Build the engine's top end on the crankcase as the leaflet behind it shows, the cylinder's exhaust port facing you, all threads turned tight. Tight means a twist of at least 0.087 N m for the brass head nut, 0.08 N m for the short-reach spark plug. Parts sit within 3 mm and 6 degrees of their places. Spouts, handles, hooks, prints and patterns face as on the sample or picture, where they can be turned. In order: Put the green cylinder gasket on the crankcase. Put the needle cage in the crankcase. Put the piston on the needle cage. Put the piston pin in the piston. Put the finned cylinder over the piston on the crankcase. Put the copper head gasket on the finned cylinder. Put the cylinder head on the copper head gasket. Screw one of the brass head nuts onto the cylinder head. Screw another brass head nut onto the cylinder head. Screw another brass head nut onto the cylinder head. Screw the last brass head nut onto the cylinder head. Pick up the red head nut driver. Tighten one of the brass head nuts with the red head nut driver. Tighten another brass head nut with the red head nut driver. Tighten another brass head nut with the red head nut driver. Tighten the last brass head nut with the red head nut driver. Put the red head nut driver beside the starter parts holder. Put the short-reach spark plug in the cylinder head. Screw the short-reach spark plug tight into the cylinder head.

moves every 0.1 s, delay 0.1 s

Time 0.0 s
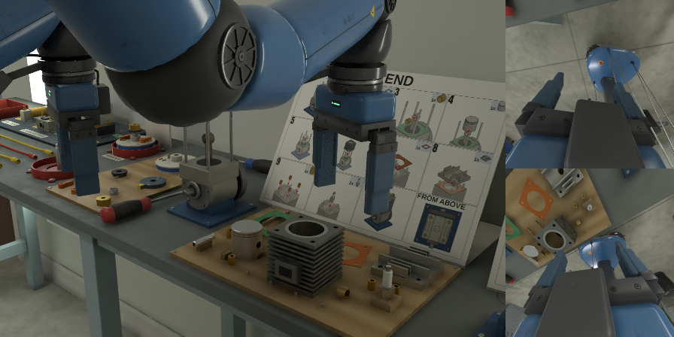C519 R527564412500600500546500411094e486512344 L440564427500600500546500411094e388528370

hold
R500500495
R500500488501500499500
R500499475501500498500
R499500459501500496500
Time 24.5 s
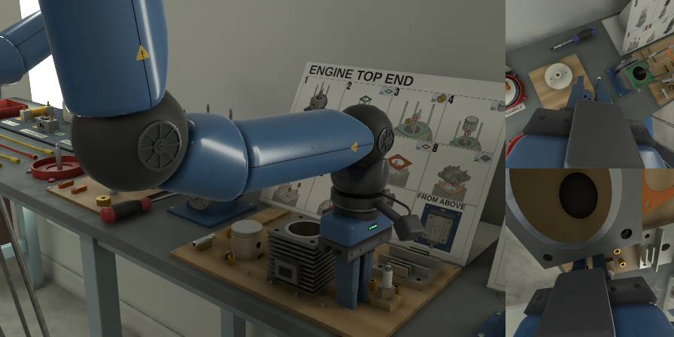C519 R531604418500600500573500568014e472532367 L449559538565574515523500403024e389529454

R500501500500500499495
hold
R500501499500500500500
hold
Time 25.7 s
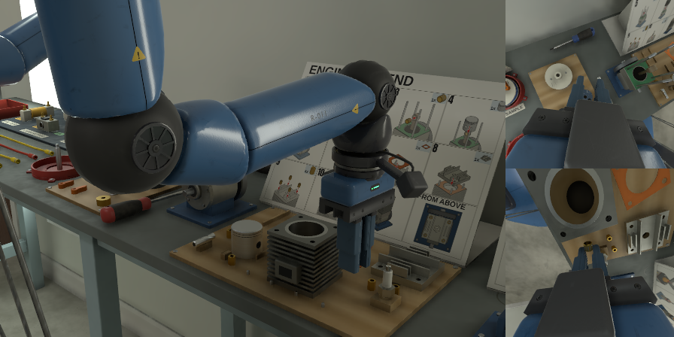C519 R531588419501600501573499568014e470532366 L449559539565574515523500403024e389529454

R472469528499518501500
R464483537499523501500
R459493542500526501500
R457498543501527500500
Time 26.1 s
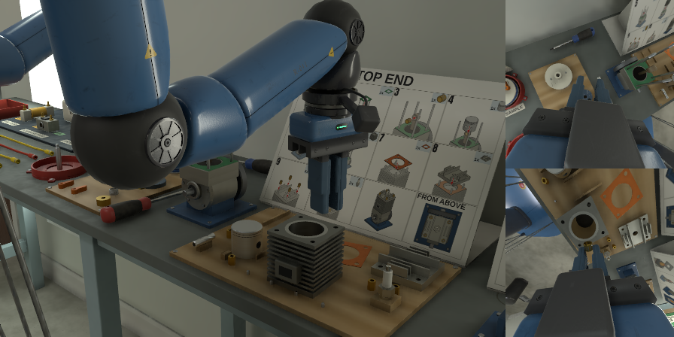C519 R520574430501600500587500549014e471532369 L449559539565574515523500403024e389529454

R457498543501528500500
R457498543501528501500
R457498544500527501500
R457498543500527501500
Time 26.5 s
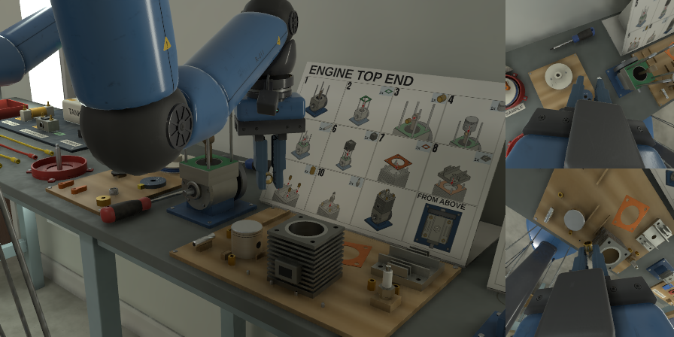C519 R501572448501600500600499509014e471531376 L449559539565574515523500403024e389529454

R457498544501528500500
R457498544501528500500
R457498543501527501500
R458498541501526501500
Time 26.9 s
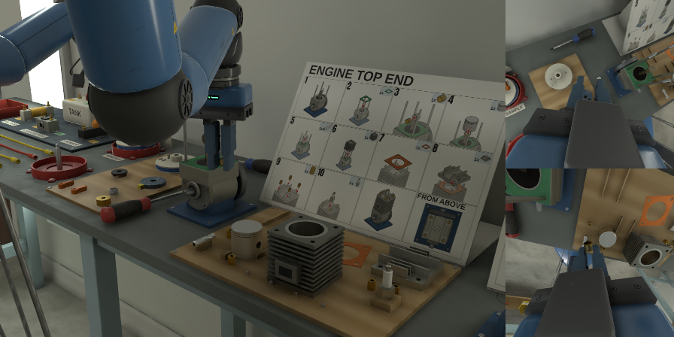C519 R482572467501600499595499468014e469527390 L449559539565574515523500403024e389529454

R463498540500524500500
R476499536500518500500
R491500532501511501500
R504500528501506501500
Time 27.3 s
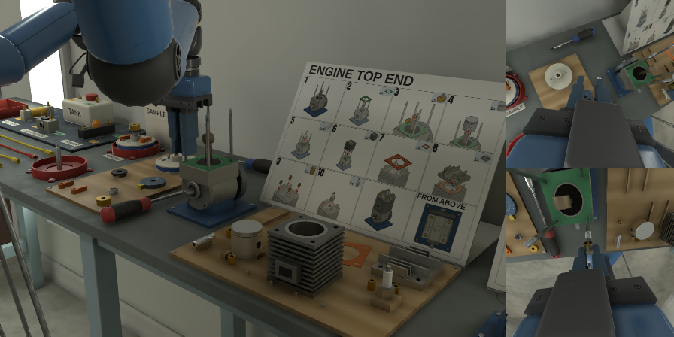C519 R467571484501600499578498438014e466520406 L449559539565574515523500403024e389529454

R511500524
R510501518
R508501512
R504500506
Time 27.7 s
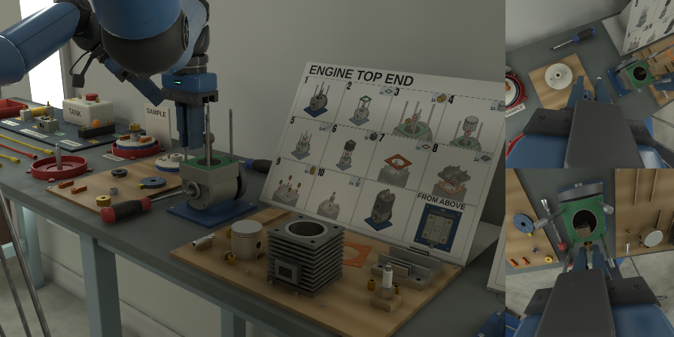C519 R470572495500600499575500434014e467514416 L449559539565574515523500403024e389529454

hold
hold
hold
R501500500
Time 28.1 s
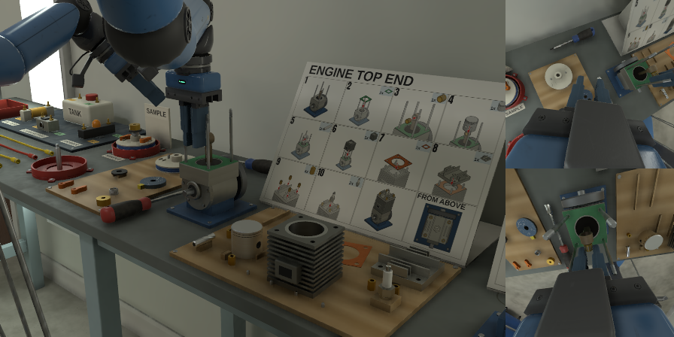C519 R471572497500600500575500434014e467513417 L449559539565574515523500403024e389529454

R502500502
R503500503
hold
hold
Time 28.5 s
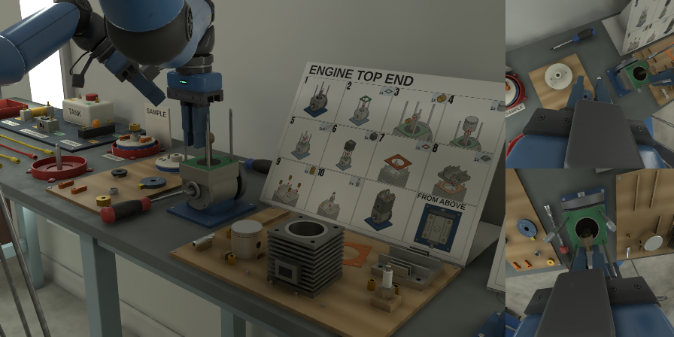C519 R472572497500600499575500434014e468512418 L449559539565574515523500403024e389529454

R501500501
hold
hold
R502500502
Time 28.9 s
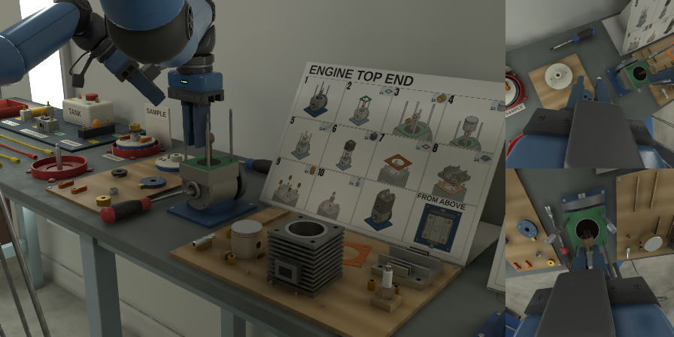C519 R472572498500600500575500434014e468512418 L449559539565574515523500403024e389529454

R504500504500500500510
R503500503500500500507
hold
hold
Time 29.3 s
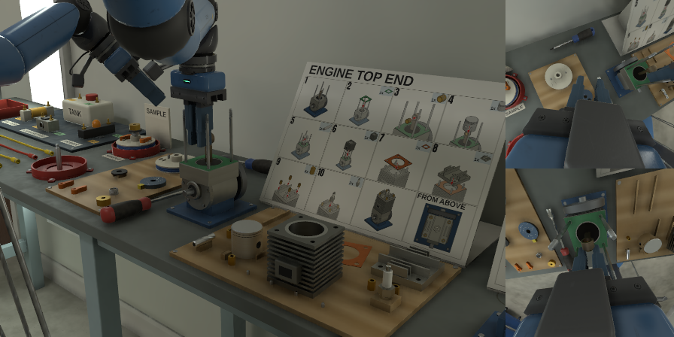C519 R473572499500600500575500434016e468511419 L449559539565574515523500403024e389529454

hold
R498499497
R496499495
R495500494
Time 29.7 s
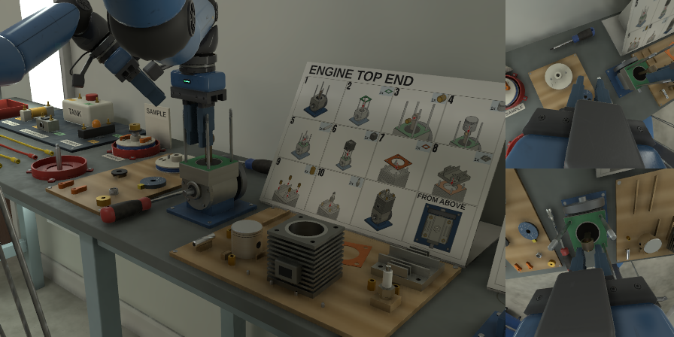C519 R473572499500600500575500434021e468511419 L449559539565574515523500403024e389529454

R495500495
hold
hold
hold
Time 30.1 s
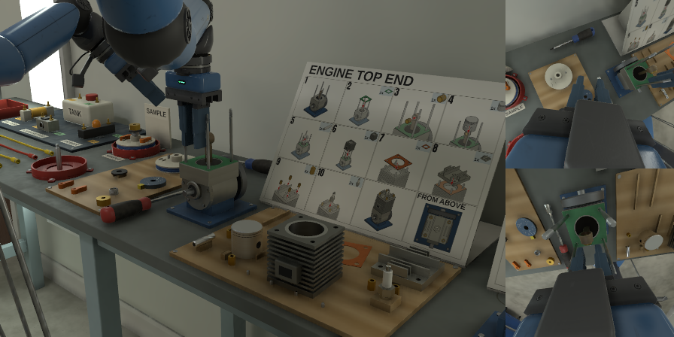C519 R471572497500600500575500434021e467513417 L449559539565574515523500403024e389529454

R500500500500500500494
hold
hold
R500499499500500500494
R500499499500500500495
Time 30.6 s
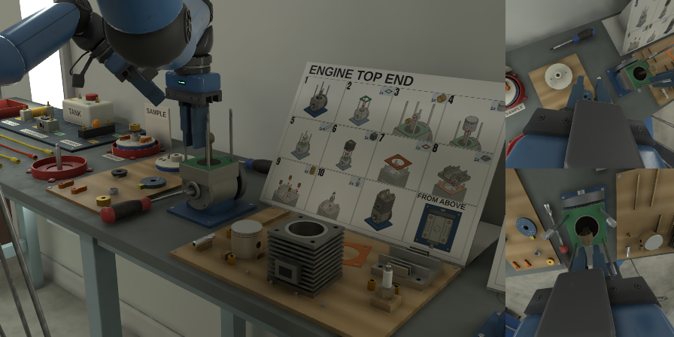C519 R471572497500600500575500434011e467513417 L449559539565574515523500403024e389529454

R500500500500500500497
R500500500500500500497
R500500500500500500497
hold
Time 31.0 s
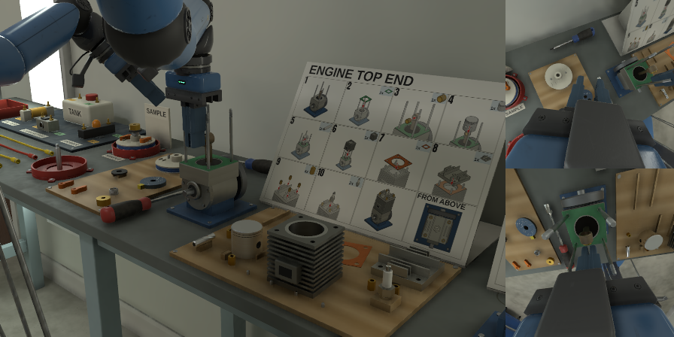C519 R471572497500600500575500434000e467513417 L449559539565574515523500403024e389529454

hold
R501499501
R503499503
R504500505
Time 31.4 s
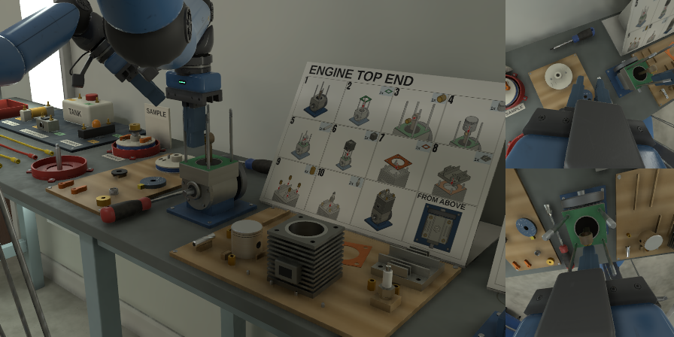C519 R471572497500600500575500434000e467512417 L449559539565574515523500403024e389529454

R505500505
R504500504
hold
hold
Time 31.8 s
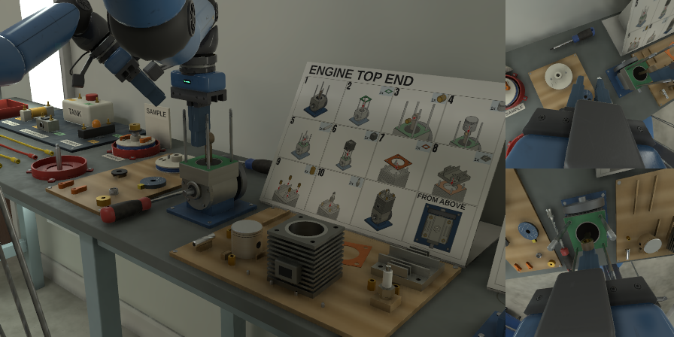C519 R473572499500600500575500434000e468511419 L449559539565574515523500403024e389529454

R497495496
R493491492
R488491487
R485491482500501500540
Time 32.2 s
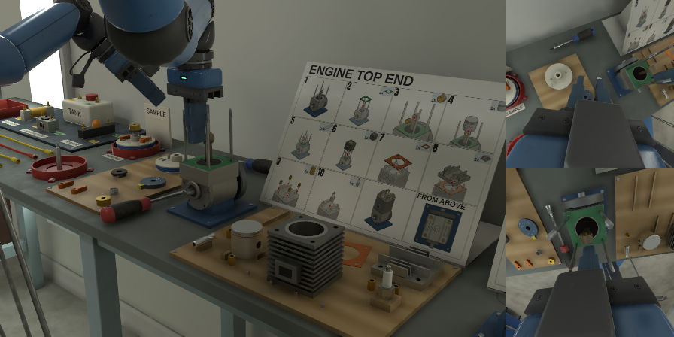C519 R471569497500600500575500434000e468512417 L449559539565574515523500403024e389529454

R488495475500507500540
R495500470500515500540
R510508467500528500540
R525515465500540500540
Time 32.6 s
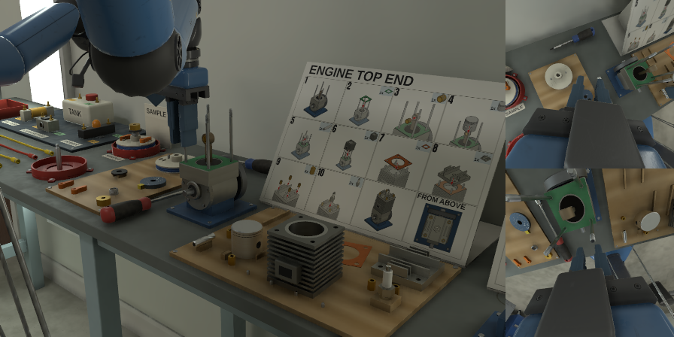C519 R468568485500600500563500422028e466519407 L449559539565574515523500403024e389529454

R534520463499547500531
R535521463499549500500
R534520463500548500500
R532518465500545500500
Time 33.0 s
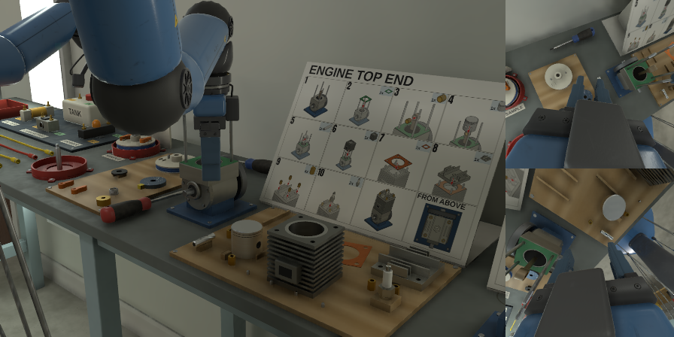C519 R482577469500600500496500400066e469526393 L450559539565574515523500403024e389529454

R527515470500539500500
R521512476500530500500
R514508484500520499500
R508505491500512499500
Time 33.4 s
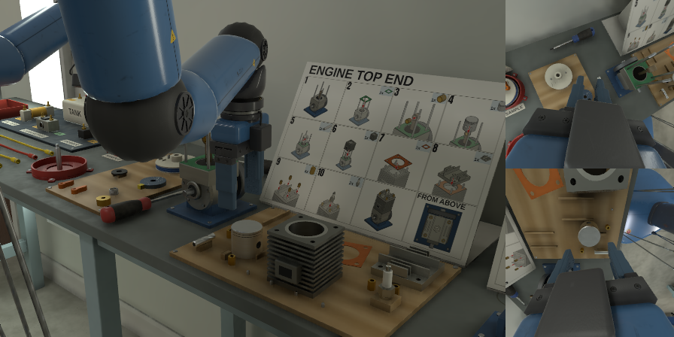C519 R493583457499600500446500416066e471530381 L449559539565574515523500403024e389529454

R504502496499506500500
hold
hold
hold
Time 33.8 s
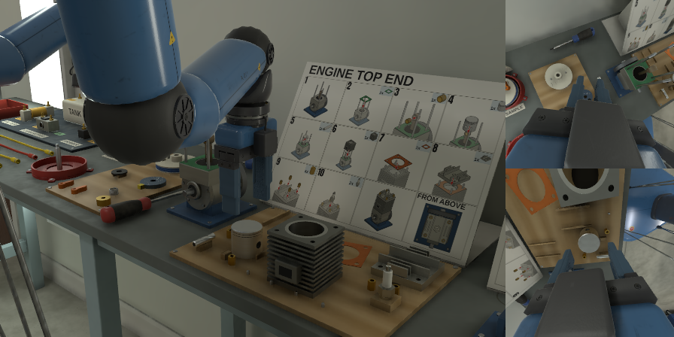C519 R495584455500600499439499421066e471530380 L449559539565574515523500403024e389529454

R499506501501501499500
R499513501501503499500
R500519501500503500500
R500522502500503500500
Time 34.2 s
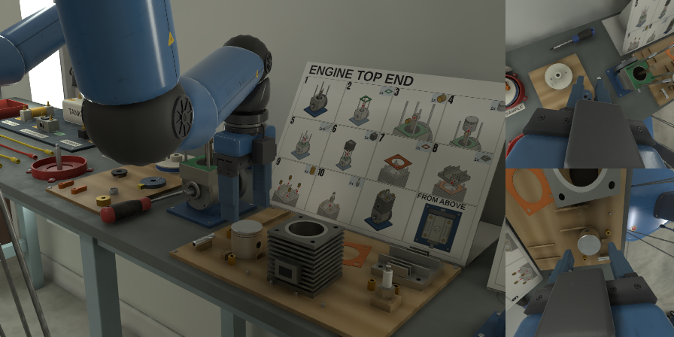C519 R495588456500600500437500423066e471530379 L449559539565574515523500403024e389529454

R500522501
R500519500
R500514500
R499510500
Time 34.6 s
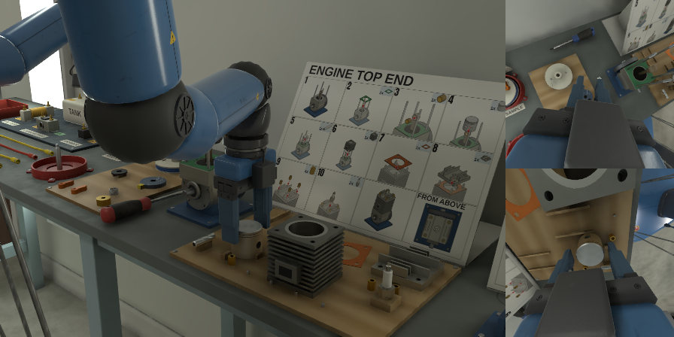C519 R495597456500600500435500424066e471530380 L449559539565574515523500403024e389529454

hold
R500501499
R500500499500500500460
R500500500500500500460
R500500500500500500460
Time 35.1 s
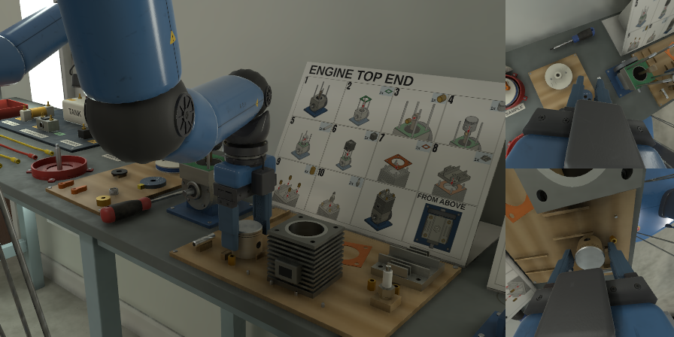C519 R495599456500600500435500424066e471530380 L449559539565574515523500403024e389529454

R500500500500500500460
R500499500500500500490
R500499500500500500490
R500500500500500500490
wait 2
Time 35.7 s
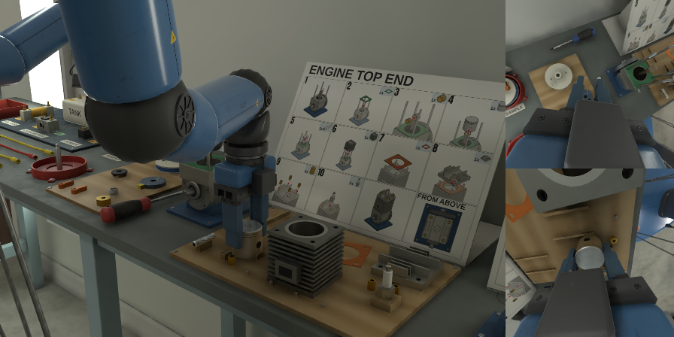C519 R495599456500600500435500424049e471530380 L449559539565574515523500403024e389529454

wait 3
R500492500
R499484501501499500500
R498476505501496500500
R496470509501492499500
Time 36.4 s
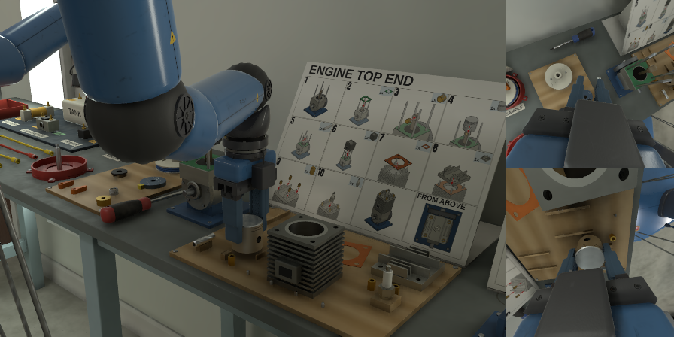C519 R495597456500600500435500424049e471530380 L449559539565574515523500403024e389529454

R494460516502486499500
R493453521503481499500
R492450524504478498500
R491449525505478498500
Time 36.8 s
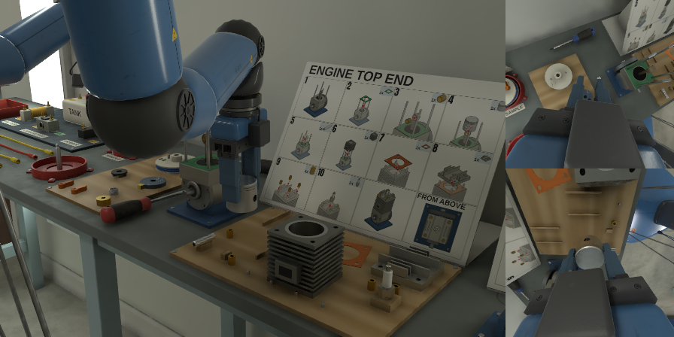C519 R492579463501600504452504412049e471529384 L449559539565574515523500403024e389529454

R492448525507478497500
R491449526508477496500
R489452529507474495500
R487457533505470494500
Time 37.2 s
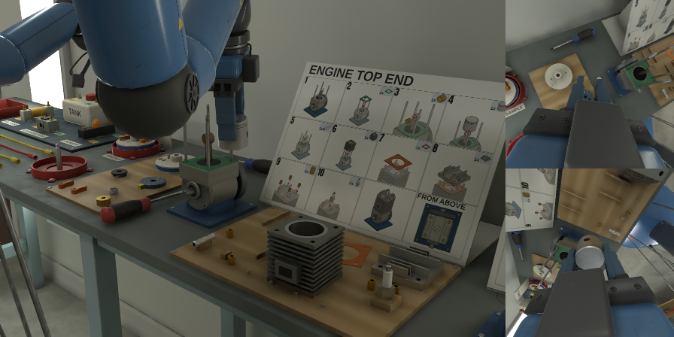C519 R488556474503599515486515402049e471526392 L449559539565574515523500403024e389529454

R485469540500463494500
R482482545495458494500
R482491543493459495500
R485498536493464497500
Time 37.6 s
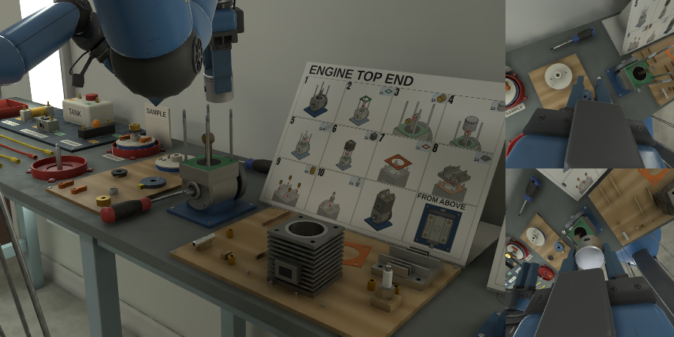C519 R481542491503599517541514410049e471518409 L449559538565574515523500403024e389529454

R489508524494474499500
R494517512494484500500
R498524504494493500500
R499526500495498500500
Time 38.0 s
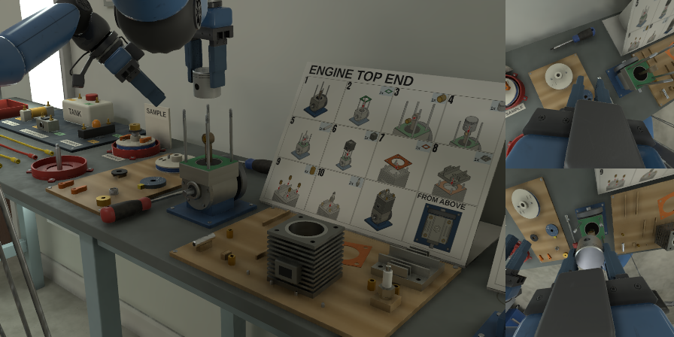C519 R476546503500600507574504433049e470508422 L449559539565574515523500403024e389529454

R500526499497500500500
R500524499
R500519499499500500500
R500513499
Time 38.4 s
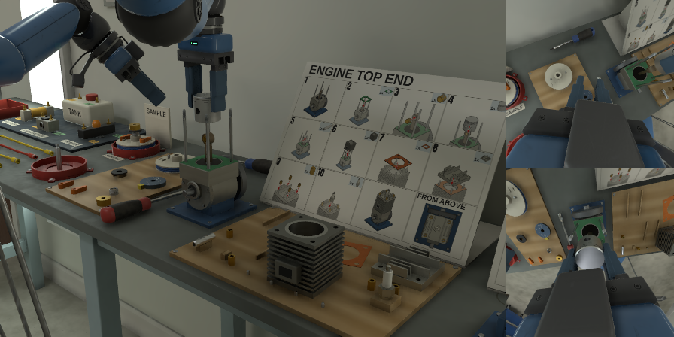C519 R476557503500600501575501434049e470507423 L449559539565574515523500403024e389529454

R500506499
hold
hold
hold
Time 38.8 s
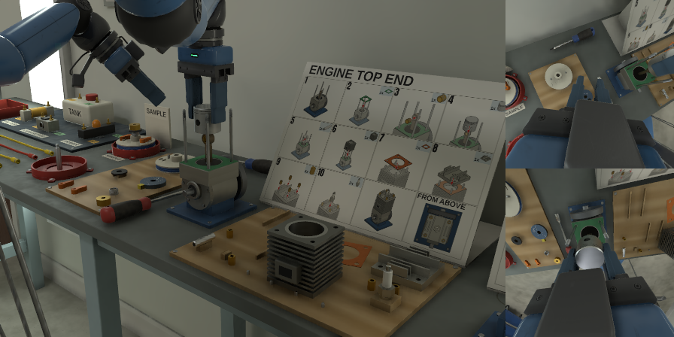C519 R476561503500600501575500434049e470508423 L449559539565574515523500403024e389529454

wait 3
R499498501
hold
R500499500
hold
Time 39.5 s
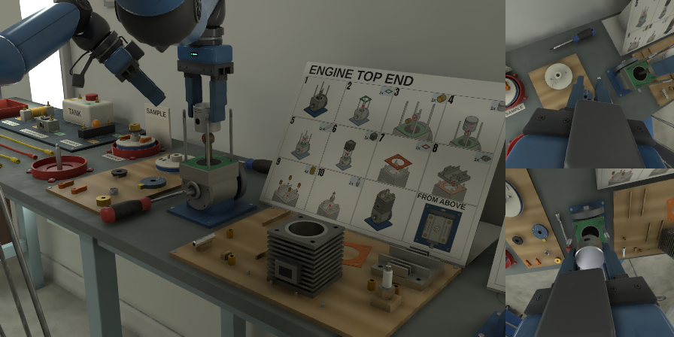C519 R476561503500600501575500434049e470507423 L449559539565574515523500403024e389529454

hold
R500503499500502500500
R501506498500504500500
R501509498
R500512499
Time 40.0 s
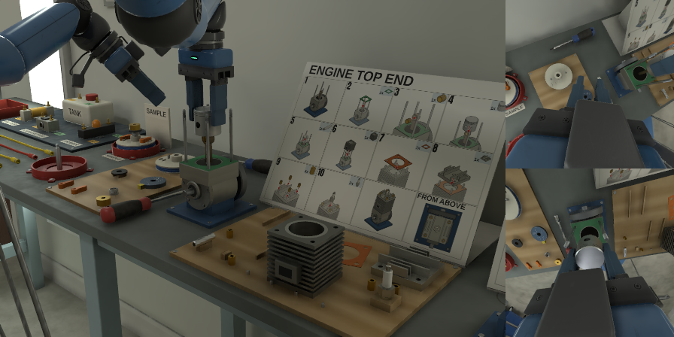C519 R476563502500600500573500432049e470508423 L449559539565574515523500403024e389529454

R500513500
R500512500
R500510500
R500508500
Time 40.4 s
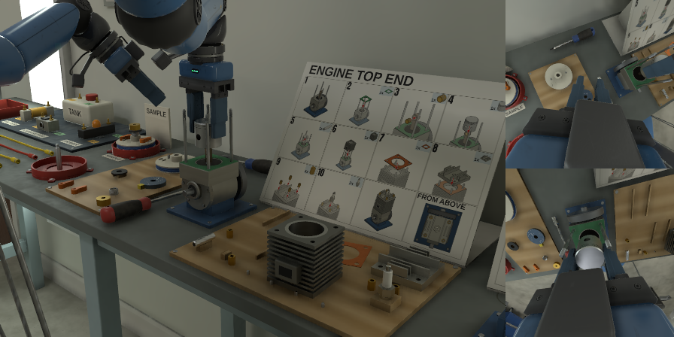C519 R476568503500600500573500432049e470508422 L449559539565574515523500403024e389529454

R500504499
hold
hold
R500501499500500500511
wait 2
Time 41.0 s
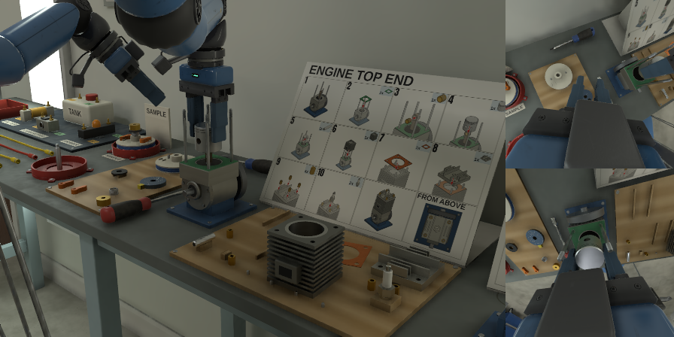C519 R476570503500600501573501432049e470508422 L449559539565574515523500403024e389529454

hold
R500500500
hold
R500496500
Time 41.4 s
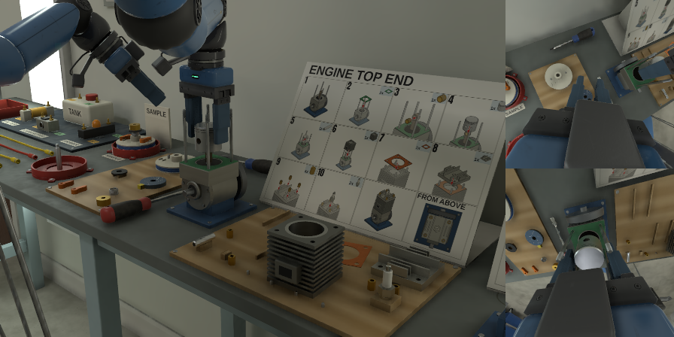C519 R476570502500600501573501432060e470508422 L449559539565574515523500403024e389529454

R500489500
R500479500
R500469500
R499468495500500500484
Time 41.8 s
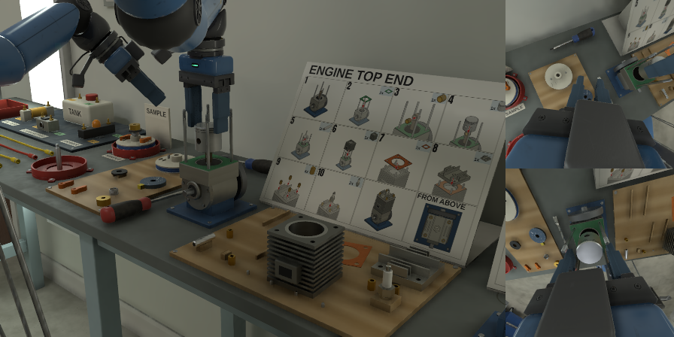C519 R476563502500600501573501432060e470508422 L449559539565574515523500403024e389529454

R498476486
R498487472501501500500
R497496457
R496506449501501500500
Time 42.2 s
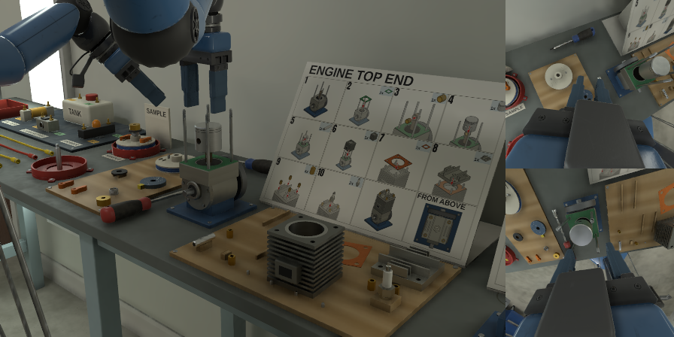C519 R476554494500600503572502431055e469512417 L449559539565574515523500403024e389529454

R496516448
R496526452
R497535459499501500500
R497541464
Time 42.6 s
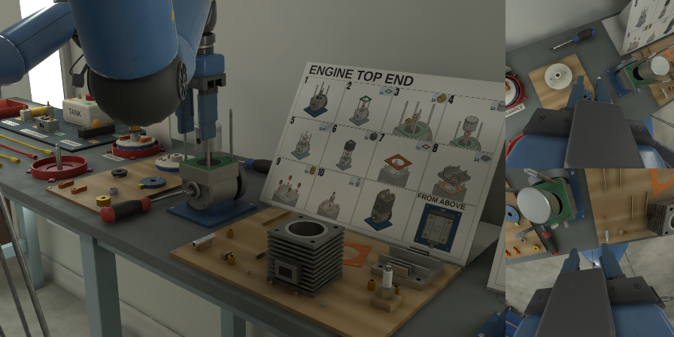C519 R474563472500600504572502430044e468525396 L449559538565574515523500403024e389529454

R498543467498501500500
R498539471
R498532476498500500500
R498523482
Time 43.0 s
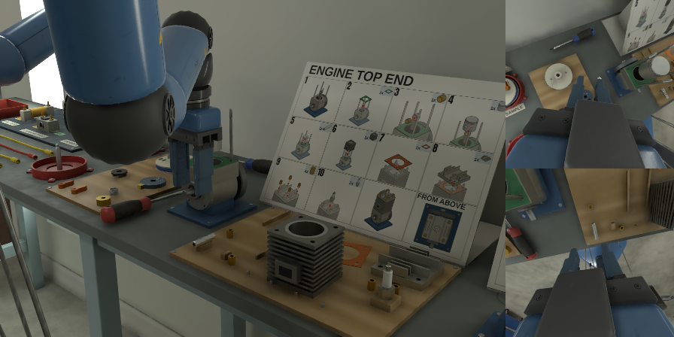C519 R473581459500600501571501429044e467530380 L449559539565574515523500403024e389529454

R499515488499500500500
R499508494
hold
R500500500
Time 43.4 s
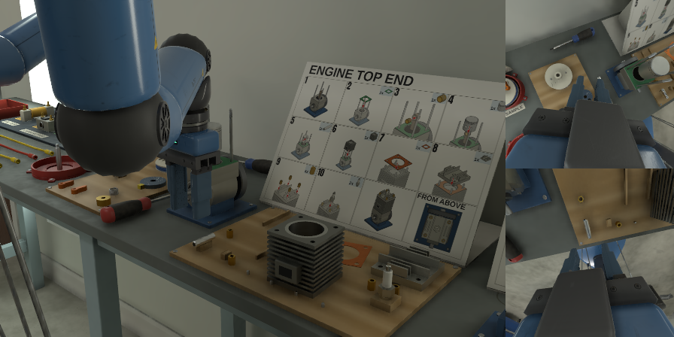C519 R473586454500600500571500430044e466531375 L449559539565574515523500403024e389529454

hold
hold
R500505500500499500477
R501511500500497500500
R501518499500495500500
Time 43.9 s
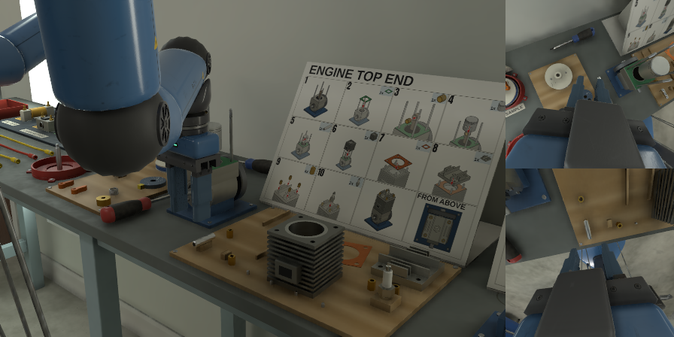C519 R473588454500600500572500430044e466531375 L449559539565574515523500403024e389529454

R501524499500495500500
R501523499500497500500
R501519500500498500500
R500514500
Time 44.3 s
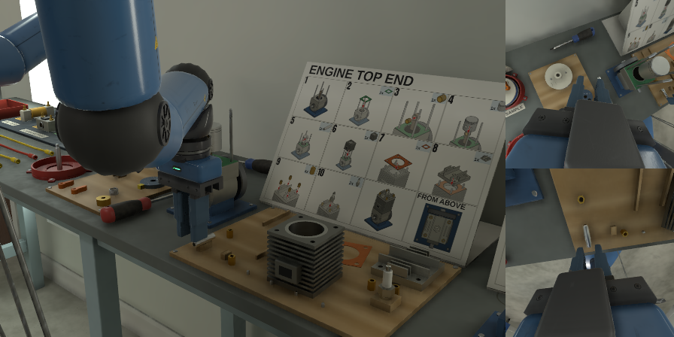C519 R473598454500600499576500435021e466531375 L449559539565574515523500403024e389529454

R500509499
R500504499
hold
R500500500
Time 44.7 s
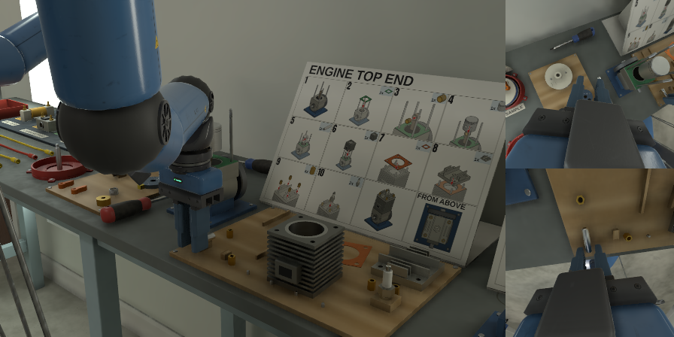C519 R473601454500600499576500435021e466531375 L449559539565574515523500403024e389529454

R500500500500500500479
hold
hold
hold
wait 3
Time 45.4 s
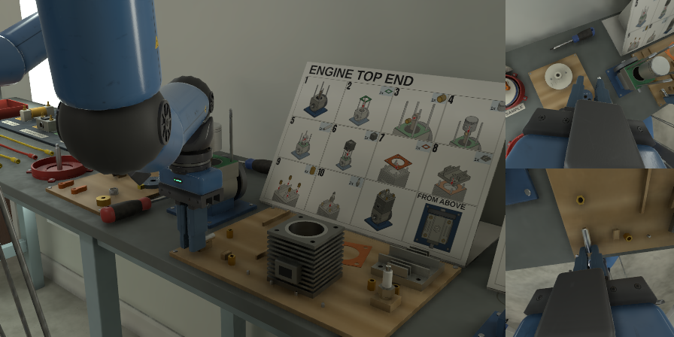C519 R473601454500600499576500435010e466531375 L449559539565574515523500403024e389529454

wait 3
R499493501
R498485503
R496478508
R492473515
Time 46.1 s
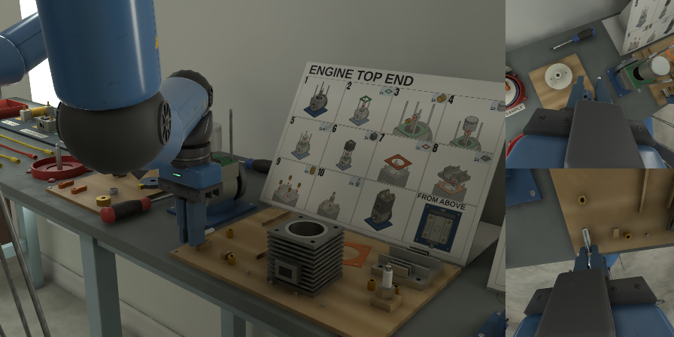C519 R473598454500600500576500435010e466531375 L449559539565574515523500403024e389529454

R487468524500501500500
R483464533
R482463537500501501500
R482464536
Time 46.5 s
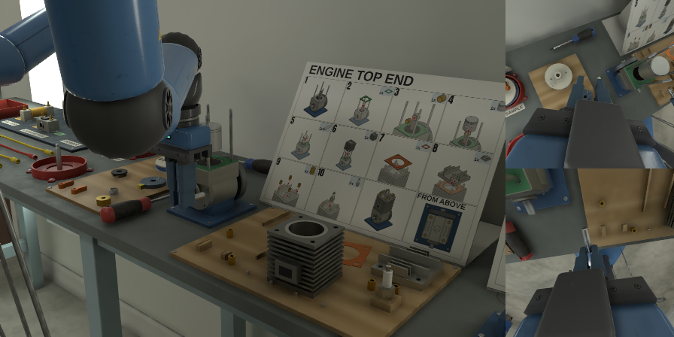C519 R468584465500600500576500435010e465529385 L449559539565574515523500403024e389529454

R486470534500501500500
R493478531
R500488527
R505496524
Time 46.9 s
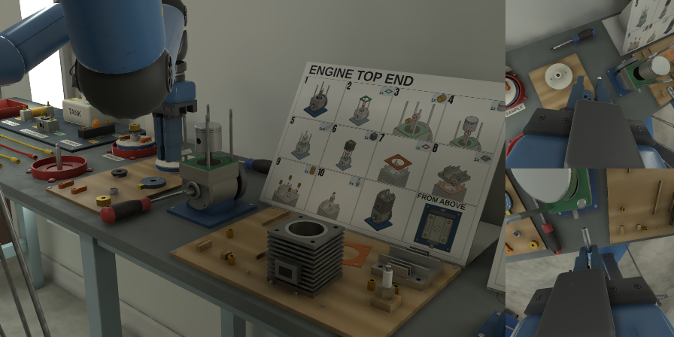C519 R462571480500600499575500434010e464523401 L449559539565574515523500403024e389529454

R506500518
R504501512
R502501506
hold
